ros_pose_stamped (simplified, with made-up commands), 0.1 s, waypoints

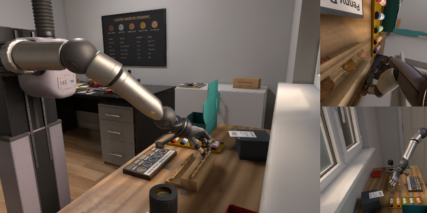R 658 33 805, 70 -10 -71, 13 99 0, 10, tips 15 23 90, 15 55 92, 5 37 62, -9 34 55. Base. Camera 750 -662 1130, -35 91 -23, 94 35 -2
pose: {position: {x: 0.6580, y: 0.0334, z: 0.8048}, orientation: {x: 0.062, y: 0.922, z: -0.026, w: 0.381}}
gripper: {position: 0.0101}
thumb: {thumb_x: 0.0146, thumb_y: 0.0232, thumb_z: 0.0903}
index: {index_x: 0.0149, index_y: 0.0550, index_z: 0.0915}
middle: {middle_x: 0.0052, middle_y: 0.0367, middle_z: 0.0620}
ring: {ring_x: -0.0086, ring_y: 0.0340, ring_z: 0.0553}
base: {forward: 0.0000, left: 0.0000, turn_left: 0.000}

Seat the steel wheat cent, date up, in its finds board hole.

pose: {position: {x: 0.6589, y: 0.0333, z: 0.8032}, orientation: {x: 0.062, y: 0.922, z: -0.027, w: 0.380}}
gripper: {position: 0.0043}
thumb: {thumb_x: 0.0146, thumb_y: 0.0277, thumb_z: 0.0902}
index: {index_x: 0.0149, index_y: 0.0509, index_z: 0.0913}
middle: {middle_x: 0.0052, middle_y: 0.0368, middle_z: 0.0616}
ring: {ring_x: -0.0086, ring_y: 0.0340, ring_z: 0.0554}
base: {forward: 0.0001, left: -0.0001, turn_left: 0.000}
